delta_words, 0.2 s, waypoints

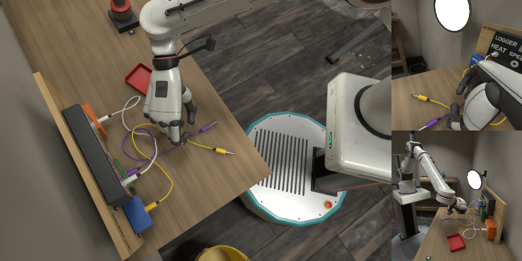R 39 673 235, 39 89 -22, -30 -10 -95, 12, tips 25 43 155, 25 90 157, 9 62 105, -14 57 94, -30 56 85. Base. Camera 745, 8 94 33, 100 -9 0

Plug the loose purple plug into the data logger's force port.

R right 6 down 7 away 6 tipaway 2 ccw 13 tipleft 1 close 1t500500500i500500499m500500501r500500500l501500499 B500500500
